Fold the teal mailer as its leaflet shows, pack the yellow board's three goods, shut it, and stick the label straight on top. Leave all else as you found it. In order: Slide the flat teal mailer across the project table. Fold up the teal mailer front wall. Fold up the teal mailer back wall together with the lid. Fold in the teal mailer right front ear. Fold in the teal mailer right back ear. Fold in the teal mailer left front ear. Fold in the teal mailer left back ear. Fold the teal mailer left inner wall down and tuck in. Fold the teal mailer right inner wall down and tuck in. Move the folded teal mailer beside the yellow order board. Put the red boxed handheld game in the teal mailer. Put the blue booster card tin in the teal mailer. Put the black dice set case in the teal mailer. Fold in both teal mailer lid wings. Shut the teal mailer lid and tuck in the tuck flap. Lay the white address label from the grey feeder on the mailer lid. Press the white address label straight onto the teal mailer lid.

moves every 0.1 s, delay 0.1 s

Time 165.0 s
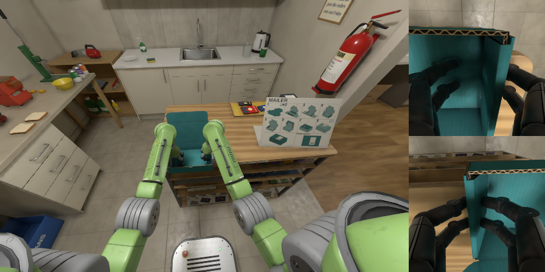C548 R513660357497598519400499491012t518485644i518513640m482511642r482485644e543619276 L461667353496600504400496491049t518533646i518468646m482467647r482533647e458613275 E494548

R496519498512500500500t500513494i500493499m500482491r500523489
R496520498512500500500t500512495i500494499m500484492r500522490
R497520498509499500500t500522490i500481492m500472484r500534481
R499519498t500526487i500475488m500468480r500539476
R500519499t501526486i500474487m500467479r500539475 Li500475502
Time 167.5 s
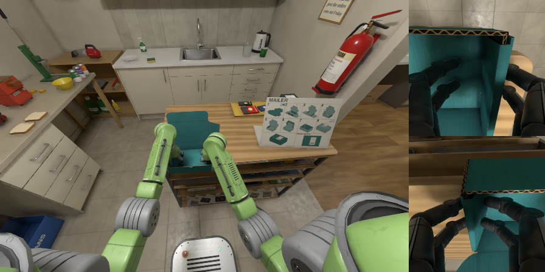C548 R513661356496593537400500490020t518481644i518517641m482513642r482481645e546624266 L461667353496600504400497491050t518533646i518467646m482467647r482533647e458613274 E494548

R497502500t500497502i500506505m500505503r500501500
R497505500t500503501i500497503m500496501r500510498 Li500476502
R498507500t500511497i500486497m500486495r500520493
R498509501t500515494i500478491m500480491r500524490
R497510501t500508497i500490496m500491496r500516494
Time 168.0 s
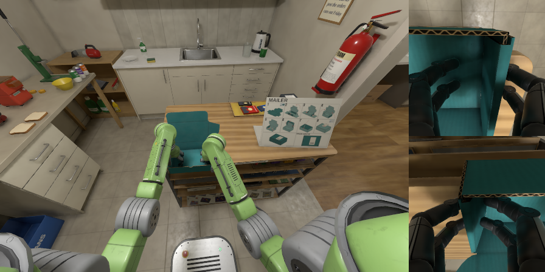C548 R513662356497593538400500490018t518481644i518515643m482511643r482481645e546625266 L461667353496600504400496491050t518533646i518467646m482467647r482533647e458613275 E494548

R497512500t500504499i500496499m500497499r500511497
R498513500t500502500i500501501m500501501r500507499
R498513500t500500501i500503502m500502502r500505500
R498511501499500500500t500500501i500505502m500504502r500504500
Rt500499500i500504501m500503501r500503499
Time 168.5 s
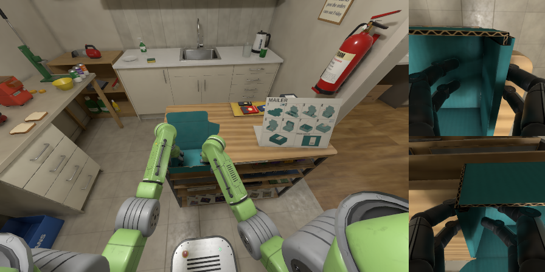C548 R512664356497593538400500490025t518478646i518519645m482514645r482479646e546626266 L461667353496600504400496491050t518533646i518467646m482467647r482533647e458613275 E494548

Ri500504501m500503501r500503500
Rt500499500r500502500
hold
Rt500502500i500497499m500497499r500506499
Rt500506499i500492498m500493497r500510497
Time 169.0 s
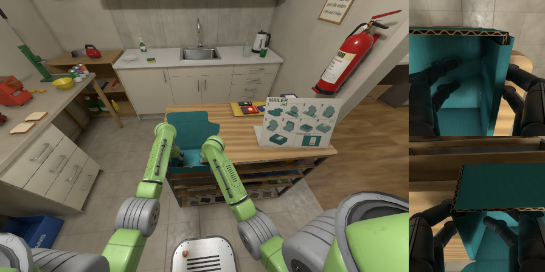C548 R512665356497593538400500491030t518476646i518523646m482517646r482477647e546626266 L461667353496600504400497491050t518533646i518467646m482467647r482533647e458613274 E494548

Rt500512497i500482494m500483493r500519494
R501501501t500522491i500469485m500470484r500534484
R501500501t500532483i500461475m500461473r500546471
R501500501r500545471
R499498500t500528485i500474484m500469479r500543472
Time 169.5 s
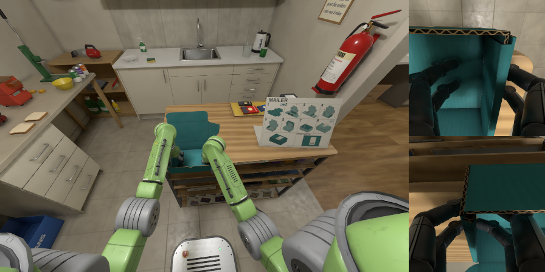C548 R513666356497593537400501491003t518485644i518504639m482504640r482485644e546626265 L461667353496600504400496491049t518533646i518468646m482467647r482533647e458613274 E494548

R500498500
R500498501
R500498501i500472481m500467476
R501499501
hold
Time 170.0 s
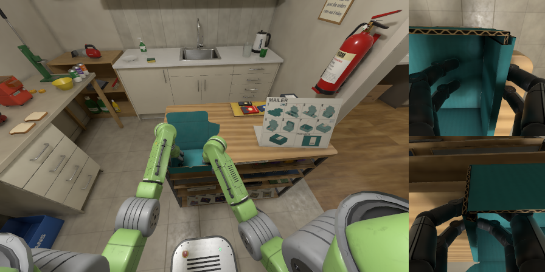C548 R514665356497593537400501491002t518487644i518506640m482505642r482487644e547626265 L461667353496600504400497491050t518533646i518467646m482467647r482533647e458613274 E494548

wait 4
Li500477503
hold
R501497500
hold
hold
hold
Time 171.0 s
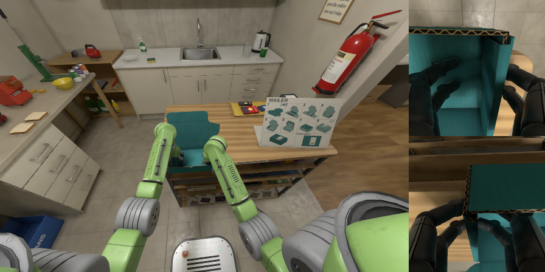C548 R514665356497593538400501491002t518487644i518506640m482505642r482487645e547626265 L461667353497600504400497491051t518533646i518467646m482467647r482533647e458613274 E494548

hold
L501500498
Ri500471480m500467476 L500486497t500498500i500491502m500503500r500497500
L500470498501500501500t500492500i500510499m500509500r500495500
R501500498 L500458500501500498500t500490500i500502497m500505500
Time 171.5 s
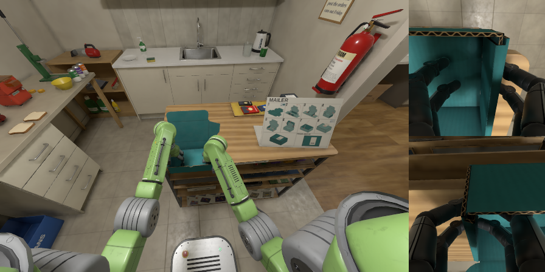C549 R514665356497593537400501490002t518487644i518506640m482506642r482487645e547626264 L461661351496600504400496491056t518530646i518458649m482470647r482531647e458610272 E494548

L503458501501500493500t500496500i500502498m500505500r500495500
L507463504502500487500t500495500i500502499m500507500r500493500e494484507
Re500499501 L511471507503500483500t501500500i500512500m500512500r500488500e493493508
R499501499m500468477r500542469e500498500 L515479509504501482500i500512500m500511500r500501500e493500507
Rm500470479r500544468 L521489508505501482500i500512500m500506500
